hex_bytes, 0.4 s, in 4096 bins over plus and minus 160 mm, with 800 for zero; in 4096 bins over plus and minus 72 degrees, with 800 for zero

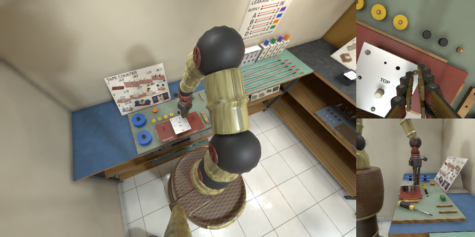R 43 829 491, 0 100 0, 66 0 75, 8. Camera 1728, 0 87 49, 100 0 0

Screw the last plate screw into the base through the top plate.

7FE7FA800800800800E35
